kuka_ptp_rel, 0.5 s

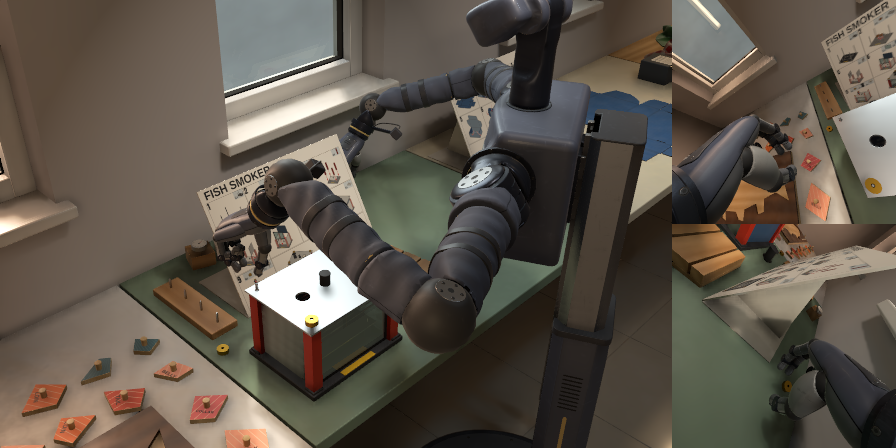R joints 62 67 -80 82 114 -47 -72, 546 -372 82, 14 -7 -99, 38 93 -1, 38, tips 15 20 124, 24 73 125, 6 73 125, -10 40 66, -21 39 60. L joints 58 93 -41 123 87 -68 22, 441 379 331, 0 0 -100, -98 18 0, 22, tips 15 -28 124, 24 -66 125, 7 -66 125, -10 -40 66, -22 -39 60. Torso joints 759. Base. Camera -74 1307 1062, 30 -79 -53, -94 -35 -1

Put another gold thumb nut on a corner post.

R: PTP_REL {A1 2.09, A2 -10.50, A3 -4.41, A4 -12.67, A5 -5.18, A6 8.91, A7 14.32}
R: GRIP(37.4)
L: PTP_REL {A1 0.08, A2 -0.08, A3 0.10, A4 0.07, A5 -0.02, A6 -0.19, A7 0.11}
